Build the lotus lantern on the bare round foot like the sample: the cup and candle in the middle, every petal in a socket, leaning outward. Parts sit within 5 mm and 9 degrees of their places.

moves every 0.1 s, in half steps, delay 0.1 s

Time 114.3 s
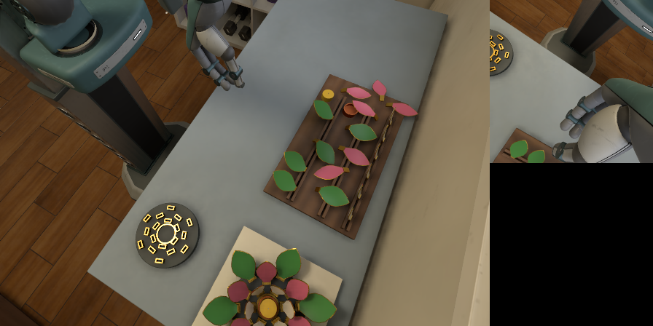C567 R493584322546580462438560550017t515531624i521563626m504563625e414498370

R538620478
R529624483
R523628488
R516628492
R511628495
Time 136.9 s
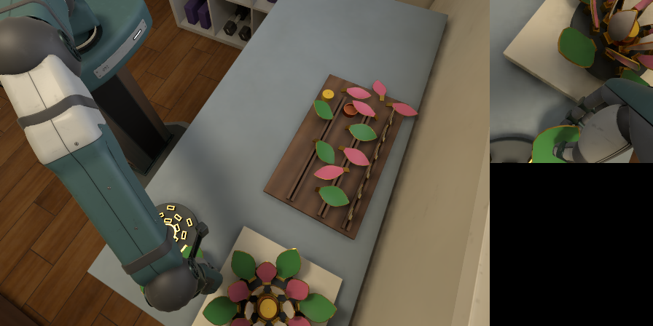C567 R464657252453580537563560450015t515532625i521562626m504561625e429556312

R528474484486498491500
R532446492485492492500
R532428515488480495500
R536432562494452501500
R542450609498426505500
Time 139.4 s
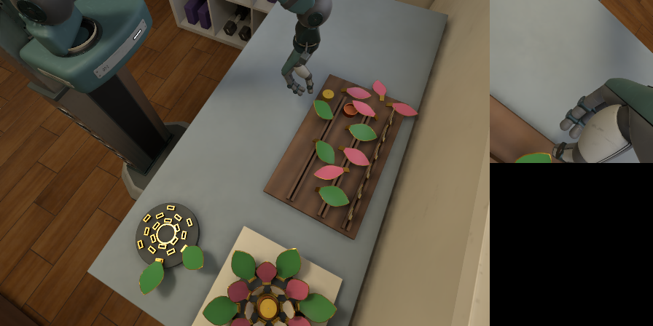C567 R539650373551580469431560541018t515530625i522563626m504563625e462537381

R517524489
hold
hold
hold
hold
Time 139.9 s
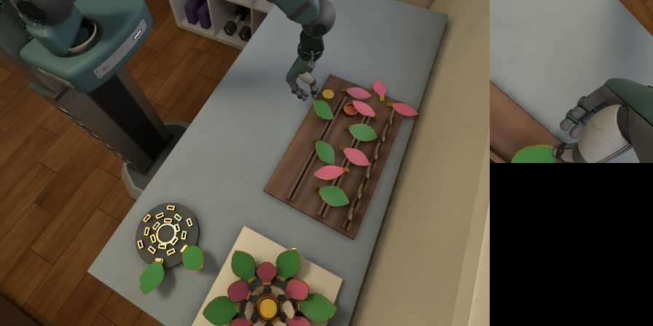C567 R542655372552580470431560540018t515530625i522563626m504563625e466543381

R511508490
R522514482
R528518481
R526518485
R522516486
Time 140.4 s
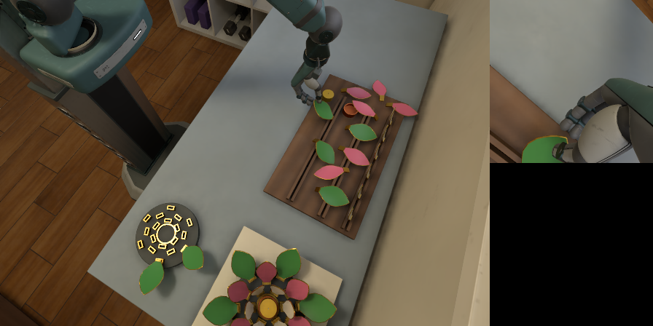C567 R547658369552580470431560541018t515530625i522563626m504563625e468548380

R519512488
R512508492
hold
hold
Rt501506500i500493500m500495500
hold
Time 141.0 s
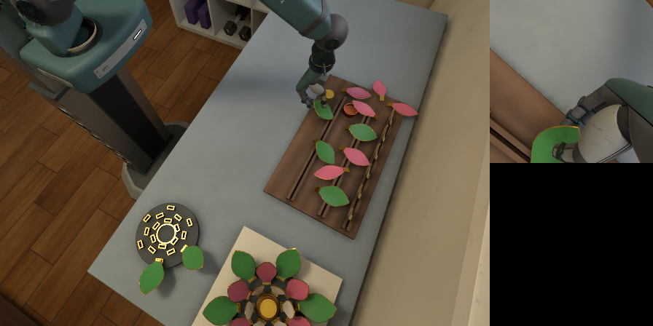C567 R550660367552580469431560540018t515530625i522563626m504563625e470554378

Rt500506500i500493500m500495500
Rt500505500i500492500m500494500
Rt500505500m500495500
Rt500505500m500494500
Rt500502499i499495498m500499499
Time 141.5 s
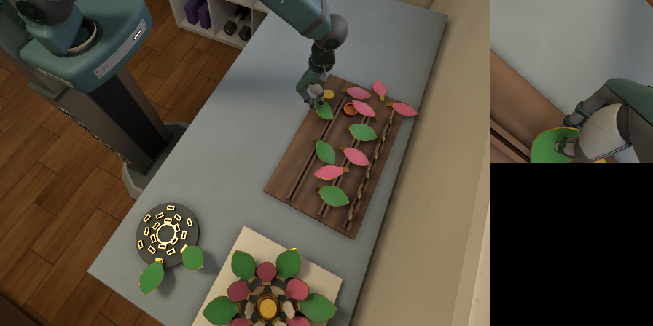C567 R550660367552580469431560540002t515537625i522554627m504555626e470554378

Rt501506498i499493498m500499499
Rt501510496i499492497m500499498
R500494500
R502490499t501510497m500497499
R500484500
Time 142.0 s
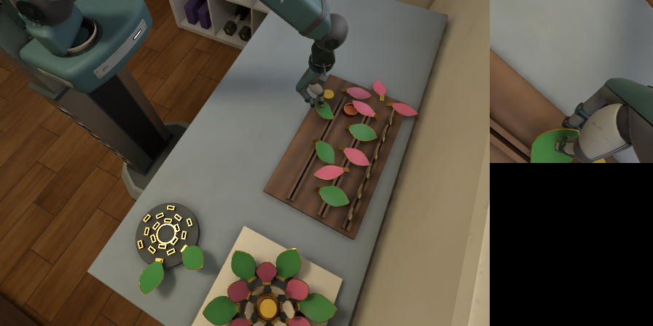C567 R550660367552580469431560540000t515538625i522552626m504555625e470553378

R498480501
R498476501
R500474500
R500482500
R499494498
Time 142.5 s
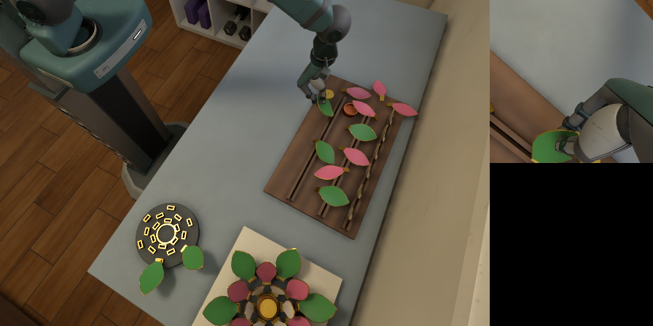C567 R550654367552580469431560540000t515538625i522552626m504554625e469550378

hold
hold
R494474496500504500500
R483446489500512500500
R458428470500532500500
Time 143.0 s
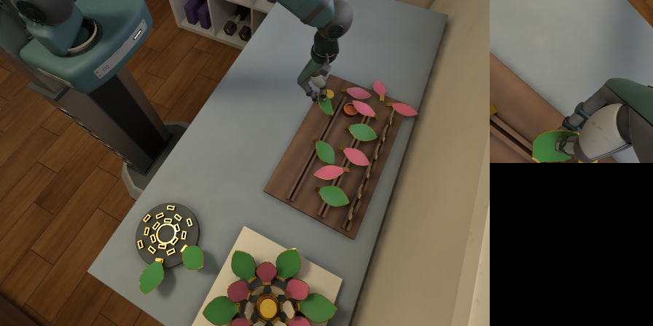C567 R550650366551580468432560542000t515538625i522552626m504554625e468548378

R430428451500552500500
R410438438500568500500
R399452435500578500500
R395466435501584502500
R390474435501588502500
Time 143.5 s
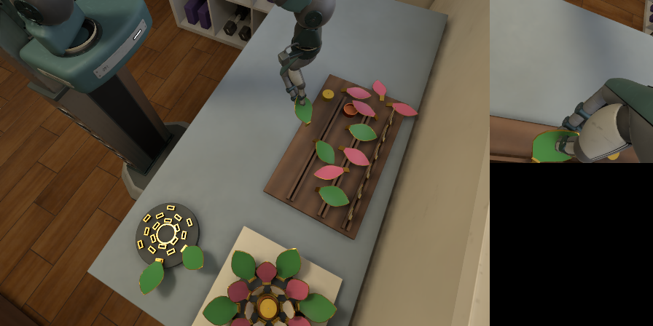C567 R528634351528580446465561571000t515538625i522552626m504554625e456527373

R388480436501590502500
R387484437501594502500
R387488441501598502500
R386492444500600500500
R389494447500602500500
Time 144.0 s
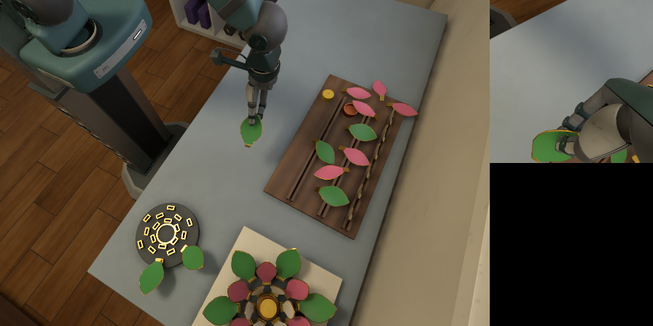C567 R496630334477580444531560574000t515538625i522552626m504554625e441514365

R394496447500604500500
R402498449501604502500
R407500451501604502500
R412500451500602500500
R418500450500602500500
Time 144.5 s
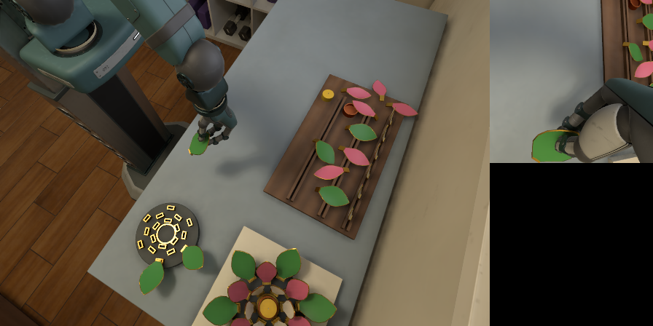C567 R468629322441580487578560518000t515538625i522552626m504554625e427508357

R423500447500604500500
R427500445500602500500
R429500440500602500500
R431500436500602500500
R433502431500604500500
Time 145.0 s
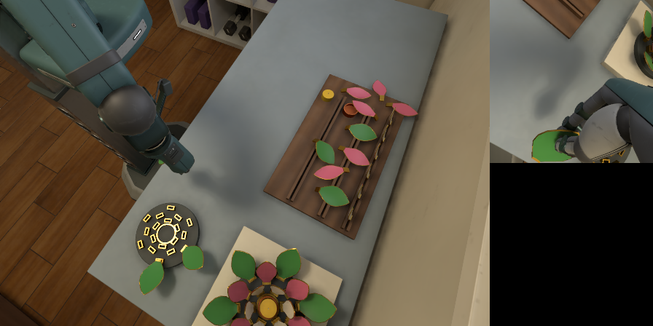C567 R448629309455580540560560447000t515538625i522552626m504554625e416506349

R435502426500602500500
R432502420500602500500
R430504417500602500500
R427508411500602500500
R426510408500602500500
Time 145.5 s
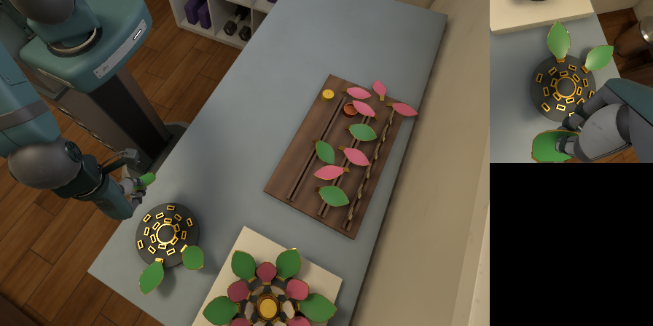C567 R432630289506579560491561421000t515538625i522552626m504554625e406507340

R424514409498598501500
R423516411498590501500
R429520419498580501500
R437526431498568501500
R449534445498554501500
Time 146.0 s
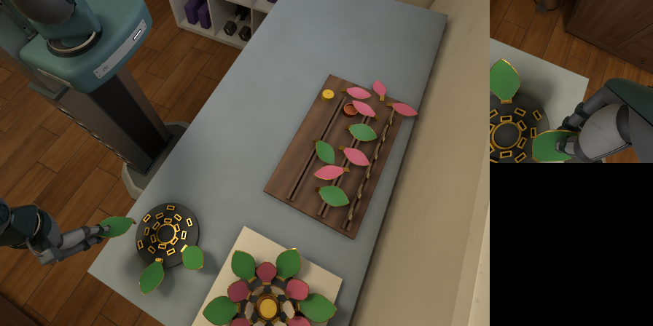C567 R414634265549580536435560453000t515538625i522552626m504554625e397514328

R463540458500540500500
R482544478500522500500
R499544494
R511536503
R512528505
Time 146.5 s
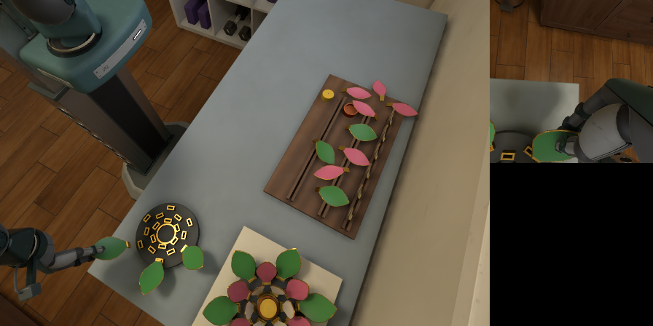C567 R408645258556580523426560471000t515538625i522552626m504554625e394522320

R512522505
R509518504
R506510504
Rt502510497i499495499
hold
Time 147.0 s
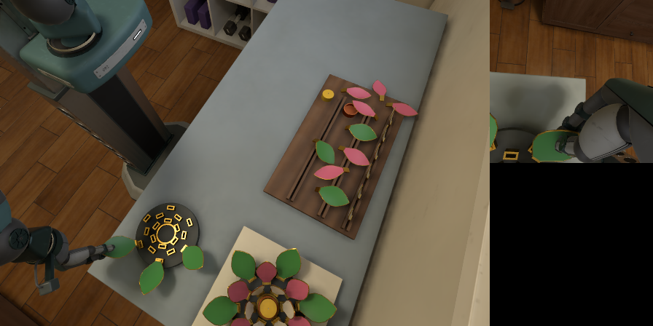C567 R411650259556580523426560470000t515538625i522552626m504554625e395525318

hold
R502508499
R502514499
R502514499
R500510500
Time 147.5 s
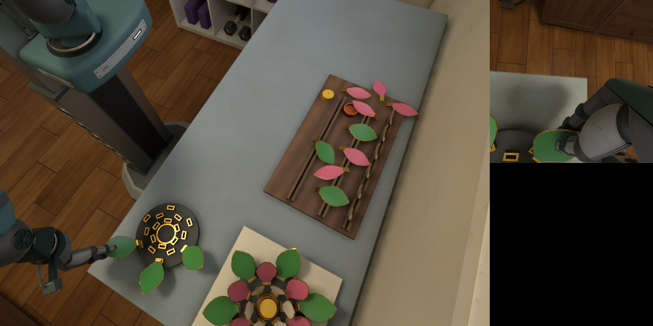C567 R411652259556580523426560470000t515538625i521552626m504554625e395526317

R499508498
R496508497
R496512497
R496514497
R498514496
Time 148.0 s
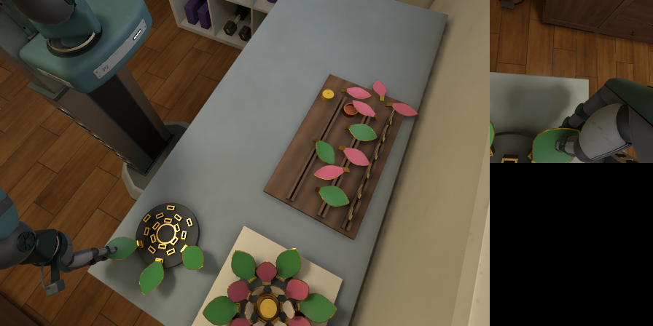C567 R410654258556580523426560470000t515539625i521553626m504554625e395527315

R498516496
R499516498i499493498
R503514501
R500506500
hold
